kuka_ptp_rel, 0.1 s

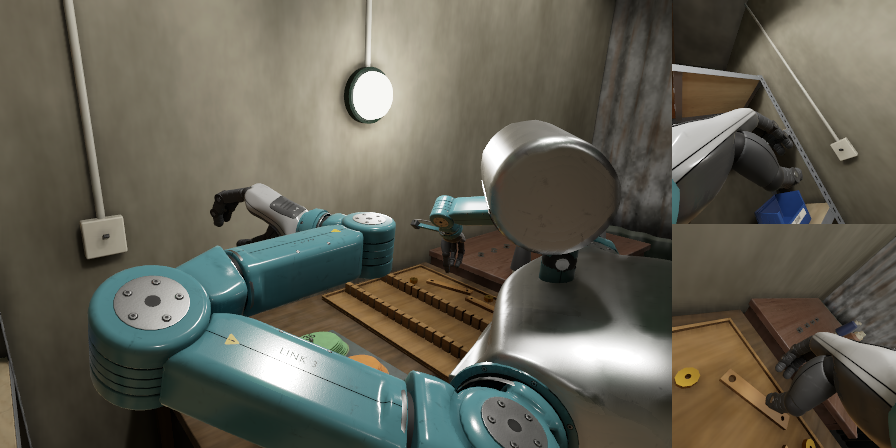R joints 117 71 -122 69 62 -78 96, 478 -678 75, 0 -2 -100, -3 -100 2, 33, tips 14 23 124, 24 71 125, 6 71 125. L joints 120 33 -83 136 22 -115 100, 505 124 393, 83 5 -55, -52 -25 -81, 31, tips 15 -24 124, 24 -70 125, 6 -70 125. Torso joints 265. Base. Camera -5 571 614, 56 -77 -30, -81 -59 0

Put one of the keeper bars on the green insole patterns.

R: PTP_REL {A1 -1.78, A2 -0.82, A3 0.02, A4 -0.53, A5 0.23, A6 1.29, A7 0.99}
R: GRIP(33.1)
L: GRIP(31.7)
